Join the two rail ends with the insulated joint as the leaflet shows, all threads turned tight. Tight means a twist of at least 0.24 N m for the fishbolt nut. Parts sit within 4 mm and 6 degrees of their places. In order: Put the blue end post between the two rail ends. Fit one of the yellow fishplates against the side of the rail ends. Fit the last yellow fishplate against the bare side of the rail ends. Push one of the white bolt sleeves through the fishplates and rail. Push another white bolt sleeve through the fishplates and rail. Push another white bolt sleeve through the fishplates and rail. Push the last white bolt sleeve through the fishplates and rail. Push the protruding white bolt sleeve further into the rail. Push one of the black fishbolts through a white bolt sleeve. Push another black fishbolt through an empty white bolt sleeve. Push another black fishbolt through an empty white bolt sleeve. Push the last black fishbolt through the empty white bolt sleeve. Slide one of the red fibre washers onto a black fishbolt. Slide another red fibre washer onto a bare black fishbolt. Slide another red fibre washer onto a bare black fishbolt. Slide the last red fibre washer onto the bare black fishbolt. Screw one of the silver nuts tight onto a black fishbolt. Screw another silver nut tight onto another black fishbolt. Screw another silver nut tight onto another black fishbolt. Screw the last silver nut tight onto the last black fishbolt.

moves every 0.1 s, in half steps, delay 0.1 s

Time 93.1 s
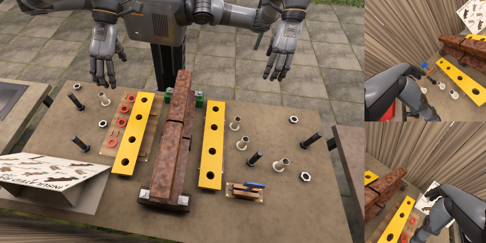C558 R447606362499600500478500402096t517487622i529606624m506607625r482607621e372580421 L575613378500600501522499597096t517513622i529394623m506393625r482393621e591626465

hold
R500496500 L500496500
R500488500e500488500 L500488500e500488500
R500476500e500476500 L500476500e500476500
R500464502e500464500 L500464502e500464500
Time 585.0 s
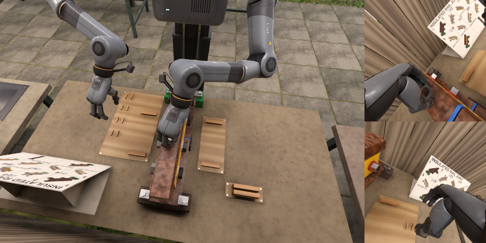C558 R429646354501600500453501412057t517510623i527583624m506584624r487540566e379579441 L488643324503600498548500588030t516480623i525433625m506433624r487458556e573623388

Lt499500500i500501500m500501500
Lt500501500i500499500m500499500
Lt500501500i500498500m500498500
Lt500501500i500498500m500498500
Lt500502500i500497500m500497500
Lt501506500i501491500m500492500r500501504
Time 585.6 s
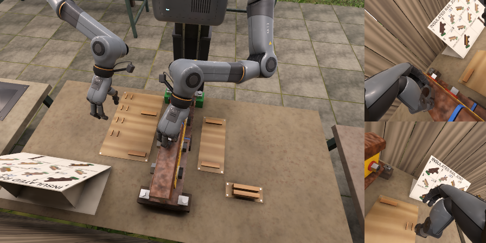C558 R429646354501600500453501412057t517510623i527583624m506584624r487540566e379579441 L488643324503600498548500588036t516483624i526431625m506430625r487458556e573623388

Lt501506500i501490500m500490500r500502506
Lt501503500r500501508
hold
Lt500499500r500500504
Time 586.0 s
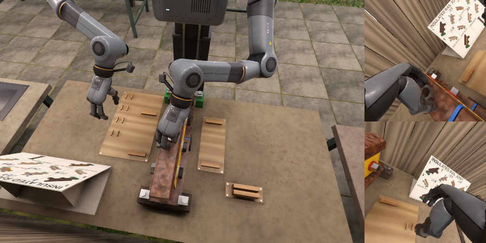C558 R429646354501600500453501412057t517510623i527583624m506584624r487540566e379579441 L488643324503600498548500588051t517488624i526421625m506420625r487460564e573623388

Li500499500
L500494500
L500480500r500500501
L504464501
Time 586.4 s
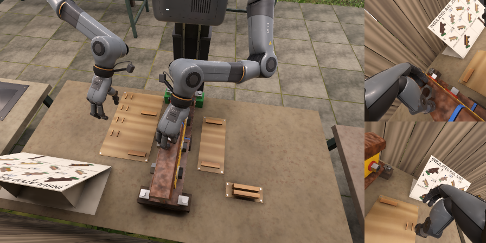C558 R429646354501600500453501412057t517510623i527583624m506584624r487540566e379579441 L488641324503600498548500588050t517487624i527420625m506420625r487460566e573622387

L512450503500498500500
L527450507500496500500
L545460509500494502500
L567470513500490500500
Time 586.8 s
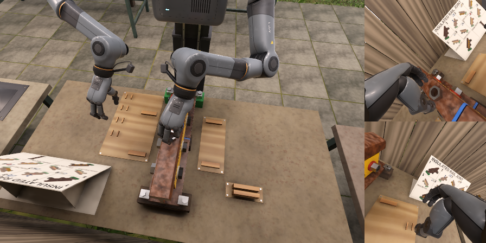C558 R429646354501600500453501412057t517510623i527583624m506584624r487540566e379579441 L493632325503600498546501589051t517487624i527420625m506420625r487460567e576621387

L589474516502486500500
L603476518502484500500
L609482519502484500500
L610490522502484500500e571502553
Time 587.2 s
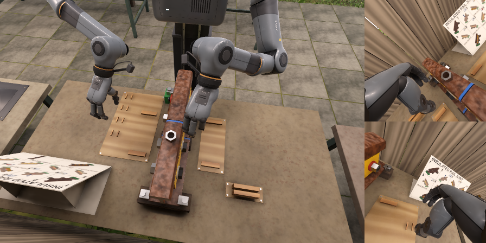C558 R429646354501600500453501412057t517510623i527583624m506584624r487540566e379579441 L514627329502600499536501593051t517487624i527420625m506420625r487460567e588623395

L612498522502484500500
L612508520502484500500
L611518520500484500500
L607522519500484500500
